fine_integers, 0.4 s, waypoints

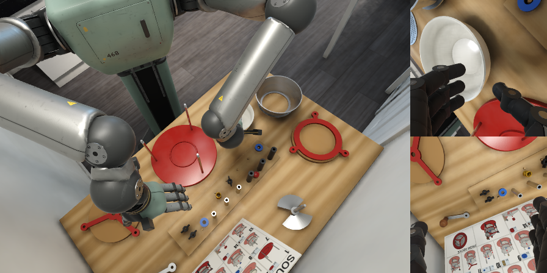R 604 -78 284, 0 1 -100, 0 100 1, 126, tips 0 -75 145, 23 74 147, 0 74 147, -23 74 147. L 397 221 101, -43 25 -87, 75 -43 -50, 34, tips 0 27 145, 23 -25 146, 0 -25 146, -23 -25 146. Base. Camera 745 38 873, -42 10 -90, 37 92 -7
60368,-7806,28418,2,-31409,-84,12610,0,-7531,14509,2303,7363,14674,0,7363,14674,-2303,7363,14674,39718,22098,10128,-23079,-13393,3594,3383,0,2669,14504,2303,-2485,14623,0,-2484,14623,-2303,-2484,14623,0,0,0

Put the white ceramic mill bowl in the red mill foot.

60408,-7815,28375,3,-31405,-76,12610,0,-7528,14510,2303,7360,14675,0,7360,14675,-2303,7360,14675,38425,22954,5368,-23051,-13412,3503,3408,0,2574,14429,2303,-2520,14631,0,-2519,14631,-2303,-2519,14631,1,1,2
